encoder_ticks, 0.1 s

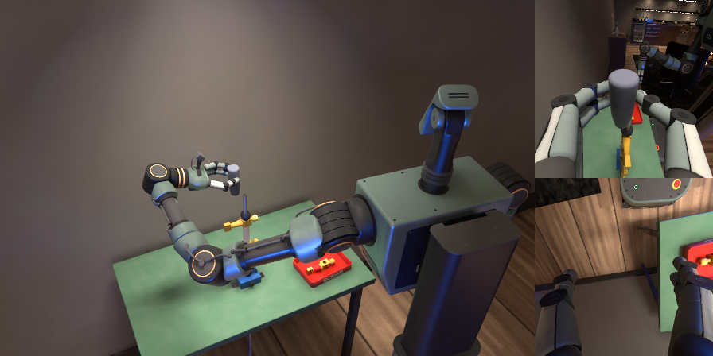R joints 0 -9 114 -10 -114 -94, 400 -201 154, 0 0 -100, 0 100 0, 126, tips 0 -75 146, 12 74 147, -12 74 147. L joints 25 58 77 131 -101 15, 487 370 477, 8 -96 -26, -100 -9 0, 28, tips 0 22 144, 12 -23 146, -12 -24 146. Torso joints 735. Base. Camera -681 652 1422, 74 -25 -62, -32 -95 0
2046,1941,3349,1932,753,976,126,0,-75,146,12,74,147,-12,74,147,2335,2703,2920,3535,901,2223,28,0,22,144,12,-23,146,-12,-24,146,735,0,0,2048

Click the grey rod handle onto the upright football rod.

2046,1941,3348,1931,754,976,126,0,-75,146,12,74,147,-12,74,147,2311,2707,2977,3556,921,2238,13,0,-15,123,12,7,132,-12,8,132,735,0,0,2048
